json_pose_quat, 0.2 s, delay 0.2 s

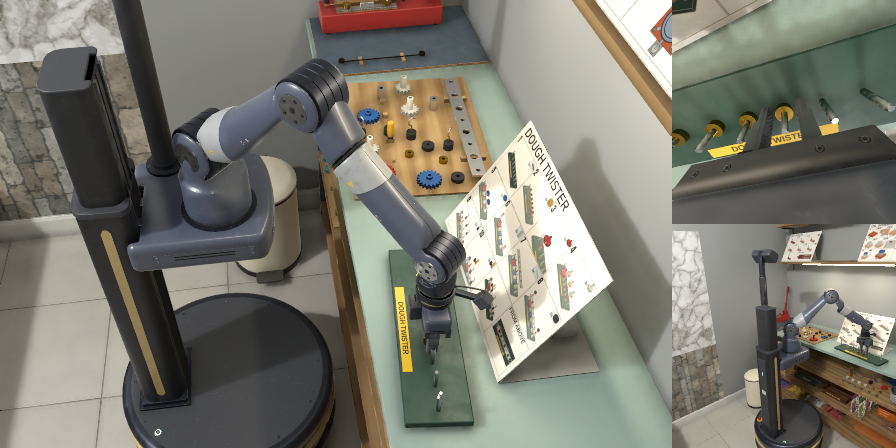R 445 -385 32, 0 0 -100, -8 -100 0, 32. Base. Camera 192 -1176 1162, 7 70 -71, 99 -12 -2
{"arm": {"position": [0.445, -0.385, 0.032], "rotation": [0.001, 0.999, -0.040, 0.002], "gripper": 0.032}, "base": [0.000, 0.000, 0.000]}

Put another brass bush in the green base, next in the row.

{"arm": {"position": [0.446, -0.382, 0.067]}}
